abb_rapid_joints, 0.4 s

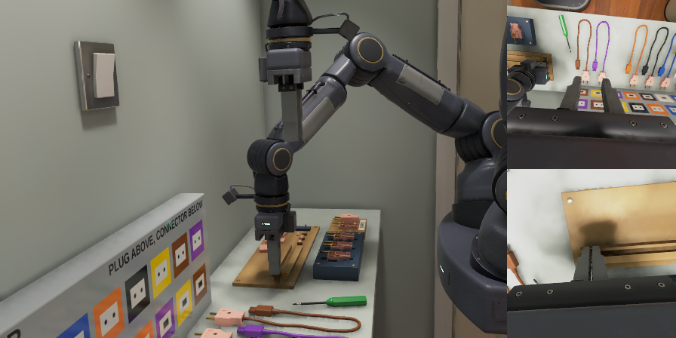R joints -26 64 8 76 -30 56 50, 496 73 32, 0 0 -100, 1 -100 0, 3. L joints -15 7 -9 87 -19 88 7, 413 270 326, -1 0 -100, 0 100 0, 30. Torso joints 514. Base. Camera 269 1054 417, 25 -95 -18, -97 -25 -5
T_ROB_R: MoveAbsJ [-26.4,63.7,7.8,75.6,-29.7,55.7,50.3], vmax, fine, tool0;
T_ROB_R: g_MoveTo 2.5;
T_ROB_L: MoveAbsJ [-14.9,7.3,-9.4,87.4,-18.6,87.7,6.7], vmax, fine, tool0;
T_ROB_L: g_MoveTo 29.7;
Set_torso [514.5];
Set_base [0.0,0.0,0.0];

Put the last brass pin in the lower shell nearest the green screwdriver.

T_ROB_R: MoveAbsJ [-26.1,61.4,9.3,76.1,-30.2,57.9,50.7], vmax, fine, tool0;
T_ROB_R: g_MoveTo 0.0;
T_ROB_L: MoveAbsJ [-14.9,7.3,-9.3,87.3,-18.6,87.8,6.7], vmax, fine, tool0;
